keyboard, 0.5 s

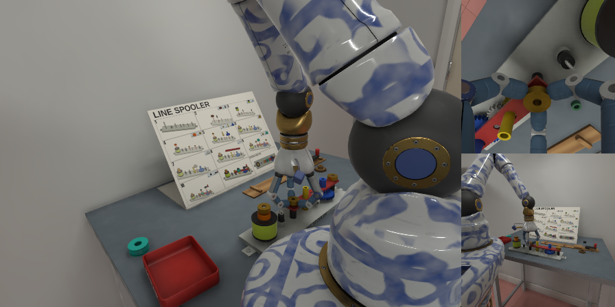R 124 337 532, 0 100 0, -81 0 59, 23, tips 0 -20 132, 16 9 131, -17 10 131. Base. Camera 1185, -3 35 94, 100 8 0

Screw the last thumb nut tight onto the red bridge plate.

> a1 q10 z4 thumb 0 -7 3 index 8 4 4 middle -7 5 4
